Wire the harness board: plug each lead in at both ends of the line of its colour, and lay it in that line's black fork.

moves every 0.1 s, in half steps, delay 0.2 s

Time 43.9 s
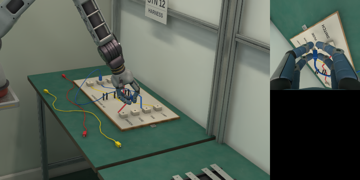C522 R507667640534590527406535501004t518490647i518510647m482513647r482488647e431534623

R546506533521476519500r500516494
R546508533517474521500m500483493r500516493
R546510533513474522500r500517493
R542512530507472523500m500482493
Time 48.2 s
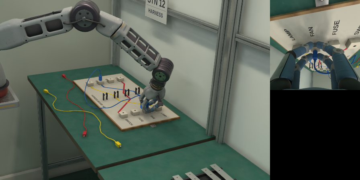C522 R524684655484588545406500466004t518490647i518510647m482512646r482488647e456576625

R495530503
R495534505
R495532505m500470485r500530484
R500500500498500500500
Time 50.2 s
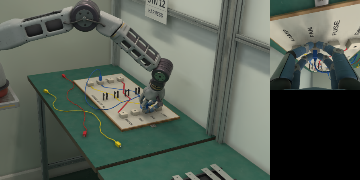C522 R524685655484588545406500466008t518488647i518512647m482512647r482488647e456576625

Rt500489500i500512500m500487488r500512489
Rt500490500i500511500m500493491r500506492
Ri500508500m500496493r500504494
Rm500498496r500501497
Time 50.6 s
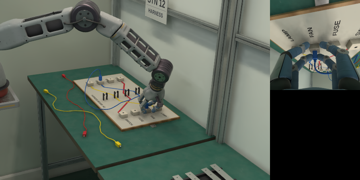C522 R524686656484588545406500466031t518476647i518523647m482512643r482487643e456577626

R503490496m500501499r500499499
R504486488m500503501r500496501
R507476483m500505502r500493503
R509460477m500509504r500489505
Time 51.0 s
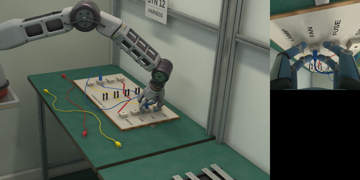C522 R524684655484588545406500466042t518471647i518529647m482514640r482486640e456576625

R507452479m500512505r500489505
R504458484m500510504r500491504
R503470492r500495502
R501486496m500503501
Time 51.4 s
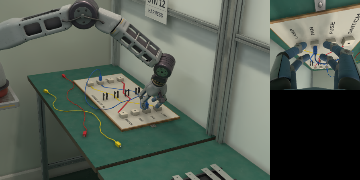C522 R526675651484588545406501466042t518471647i518529647m482526645r482473646e455571623

hold
hold
R500500500
hold
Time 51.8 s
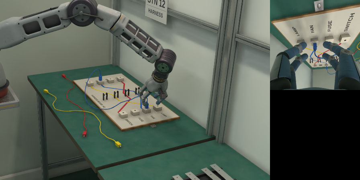C522 R526673650484588545406500466042t518471647i518529647m482528646r482471647e454570622

hold
R500500498
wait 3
Rt500498500i500501500m500502500r500498500
Rt500489503i500510503m500511503r500489503
Rt500476504i500526504m500526504r500474504
Rt500464501i500533501m500536501r500467501
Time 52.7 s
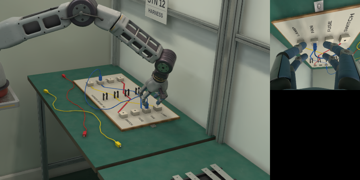C522 R526673650484588545406500466047t518468648i518531647m482531647r482469647e454570622

Rt500469498i500534497m500535497r500465497
Rt500479496i500523496
Rt500489497
hold
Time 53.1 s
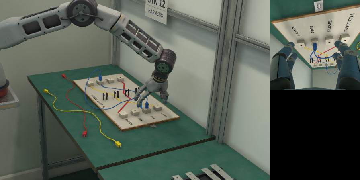C522 R526673650484588545406500466126t518429648i518571647m482572647r482428648e454570622

hold
Rt500500499
R498500500500502502500t500507500i500498500m500497500r500503500
R494496499500506502500t500510500i500494500m500494500r500506500
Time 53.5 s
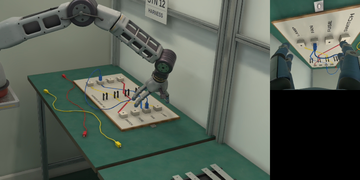C522 R526673650484588545406500466126t518425646i518574647m482574647r482426647e454570622

R488492498500510502500t500512500i500491500m500491500r500509500
R482486499499518504500t500510500i500490500m500490500r500510500
R474484498499524508500t500507500i500490500m500489500r500510500
R468478499501530510500t500505500i500490499m500489500r500510499
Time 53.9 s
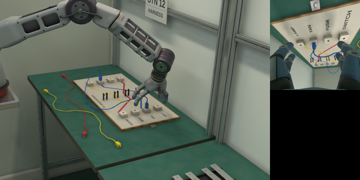C522 R523672650486588546403498474110t518439647i518564647m482564647r482436647e453566622

R464478501501534510500t500504500i500490500m500489500r500510500
R461478502499536510500t500505500i500490500m500489500r500510500
R459480502499536510500t500506500i500489500m500489498r500511500
R459482504501536510500t500507500i500489496m500489494r500511496
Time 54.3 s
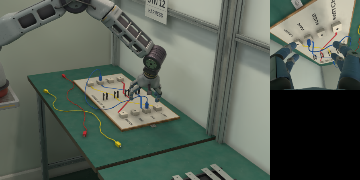C522 R516667650491587549400491498091t518445647i518552647m482551647r482448647e447555621

R459484504501536510500t500508500i500489492m500489490r500511492
R459484506501536510500t500508498i500489488m500489487r500510488
R456486508501536510500t500508495i500490487m500490489r500510487
R456488510498536512500t500508491i500490491m500490493r500510491
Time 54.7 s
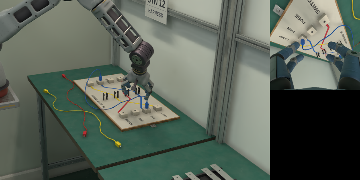C522 R506663651500586551406483529064t518456646i518536637m482534635r482464637e440544621

R458490510498536512500t500509488i500490495m500490497r500510495
R458490512501534510500t500509489i500490499m500490500r500510499
R458492512501534510500t500510493i500490500m500493500r500510500
R458494512501536510500t500508497i500495500m500495500r500505500
